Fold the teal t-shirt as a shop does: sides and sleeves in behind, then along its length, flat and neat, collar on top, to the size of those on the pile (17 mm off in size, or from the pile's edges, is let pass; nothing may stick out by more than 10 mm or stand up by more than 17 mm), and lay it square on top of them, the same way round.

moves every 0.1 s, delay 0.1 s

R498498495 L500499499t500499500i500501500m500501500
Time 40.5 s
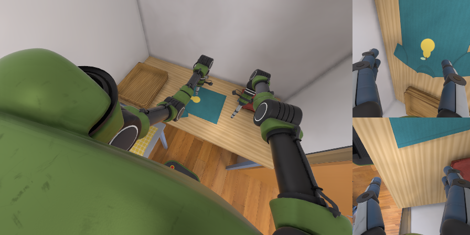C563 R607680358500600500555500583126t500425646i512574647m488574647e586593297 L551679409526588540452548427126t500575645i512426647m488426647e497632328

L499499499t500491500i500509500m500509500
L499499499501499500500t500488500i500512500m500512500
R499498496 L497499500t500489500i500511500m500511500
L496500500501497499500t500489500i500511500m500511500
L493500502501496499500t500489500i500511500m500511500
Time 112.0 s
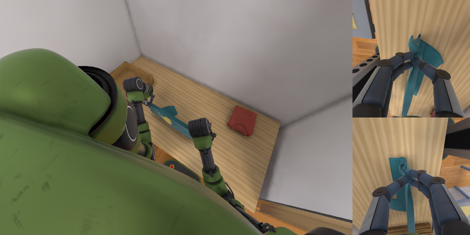C563 R533672308497600494444493417000t500490645i512503646m488503646e551656225 L457672365496600494556508583000t500511645i512496646m488496646e462657279

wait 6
R501500499 L501500499
R501501500500500501500 L501501500
R501502500 L501502500
R502503501499500501500 L502502502499500501500
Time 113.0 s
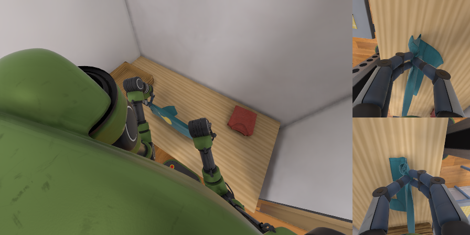C563 R533673308496600494444493417000t500490645i512503646m488503646e551656225 L457672365496600494556508583000t500511645i512496646m488496646e462657279

R503504502498500501500 L503503503498500502500
R504505504497500502500 L503505504497500502500
R505506505497500502500 L504507505497500502500
R506508506497500503500 L505508507497500502500
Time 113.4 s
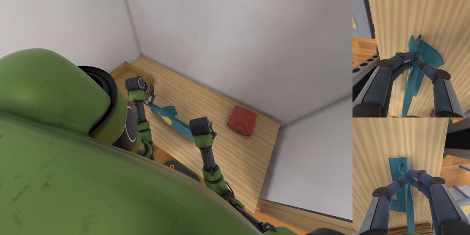C563 R534674309494599491445489417000t500490645i512503646m488503646e551656227 L458674366494599491556511582000t500511645i512496646m488496646e462657281

R507510507496500503500 L506509508496499503500
R507511508496500504500 L506511508495499503500
R507512509495500504500 L507512509495500503500
R507513510495500504500 L507512510495500504500
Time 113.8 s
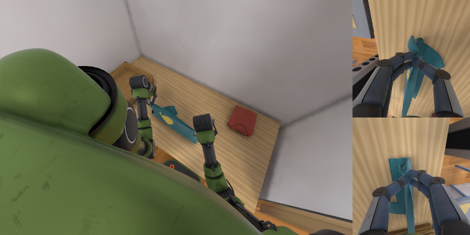C563 R536678312491599487445484418000t500490645i512503646m488503647e551656229 L460677369491599486555516582000t500511645i512496646m488496646e462657284

R508513510495500504500 L507513510495500504500
R508512510495500503500 L507512510496500503500
R508512509496500503500 L507512509496500503500
R507512509496500503500 L507512509496500503500
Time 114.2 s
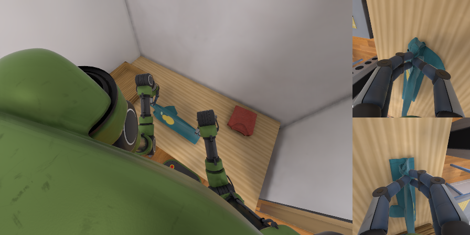C563 R538682315486597480446476419000t500490645i512503646m488503647e551655233 L462682372487597480554524581000t500511645i512496646m488496646e462656289

R508512509497500502500 L507512509
R508513509497500502500 L507512510497500502500
R508513509497500502500 L508512510497500502500
R507513510497500502500 L508512510497500502500
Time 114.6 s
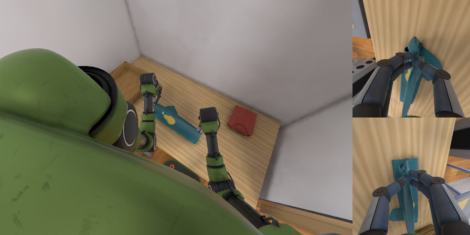C563 R541687319484596476447471421000t500490645i512503646m488503647e551654237 L464687376484596476553529580000t500511645i512496646m488496646e463655293

R507512510498500502500 L507512510497500502500
R508512510498501502500 L507512510498500502500
R508512509497500502500 L507512510498500502500
R508513509497500502500 L508512510498500502500
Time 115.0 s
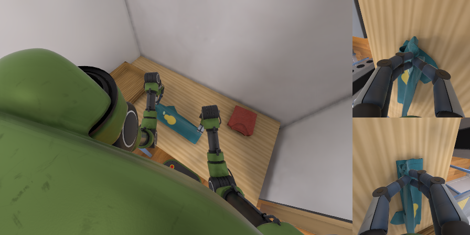C563 R543691323481594472448466422000t500490645i512503646m488503647e552653240 L467691379481594472552534578000t500511645i512496646m488496646e463654298

R508513509497500502500 L507512510497500502500
R508512510497500502500 L508512509497500502500
R508512510497500502500 L507512510497500502500
R508512510 L507512509498500502500
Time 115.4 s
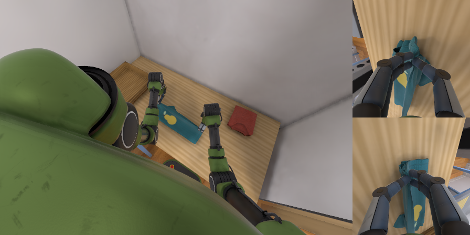C563 R546696326478592468449462423000t500490645i512503646m488503647e553652245 L469696383479592468552538577000t500511645i512496647m488496646e465653302

R507512509499500501500 L507511510
R507512510 L507511509500500501500
R508512510500500501500 L507511509
R508512510 L507511510500500500500
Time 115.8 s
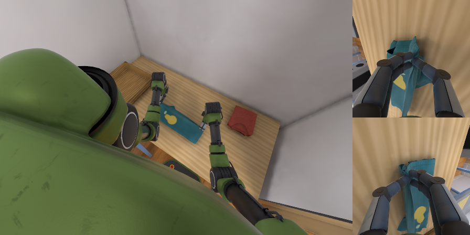C563 R548700330477591466449459424000t500490645i512503646m488503647e554650249 L472700387477591466551541576000t500511645i512496647m488496646e466652307

R508511510 L507511510499500500500
R508511510500500500500 L508511510
R508510510 L508510510
R509508511 L508508510
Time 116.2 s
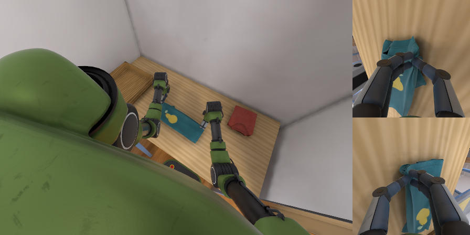C563 R551705334476591466450458424000t500490645i512503646m488503647e554649253 L474705391477591465551542575000t500511645i512496647m488496646e467650311

R510506512500500500500 L508505511
R510505512 L507504510
R509503512 L507503510
R508503510 L506502509
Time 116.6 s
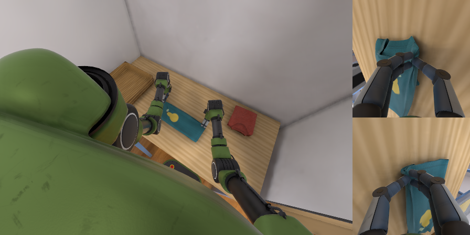C563 R554708338476591465450458425000t500490645i512503646m488503647e556646258 L477708395477591465551542575000t500511645i512496647m488496646e468648315

R507502509 L506502508
R506502507 L505501506
R505501506 L504501504
R504500504 L503500503
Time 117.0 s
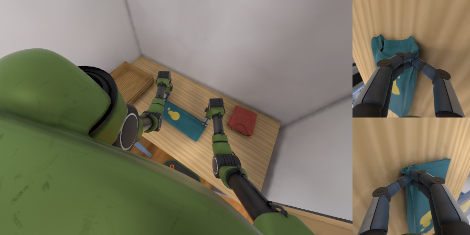C563 R556709342476591465450458424000t500490645i512503646m488503647e556644262 L479709398477591465551542575000t500511645i512496647m488496646e469646318

R503500502 L502500502
L501499502
R501500500
L501499500
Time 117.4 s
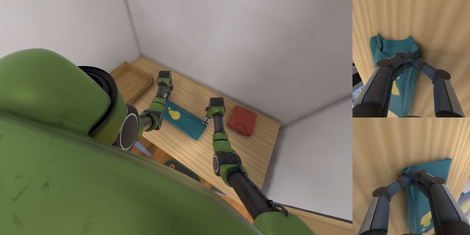C563 R557709344476591465450458424000t500490645i512503646m488503647e557643263 L480709399477591465551542575000t500511645i512496647m488496646e470645320

L501499499500500501500
hold
hold
hold
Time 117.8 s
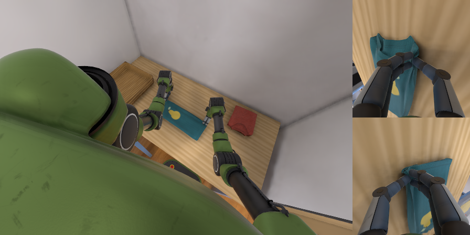C563 R557709344476591465450458424000t500490645i512503646m488503647e557643263 L480709399477591465550542575000t500511645i512496647m488496646e470645320

hold
L500499499
L501499500
R501499499 L501499501
L502499502
R501499500500501500500 L503499503
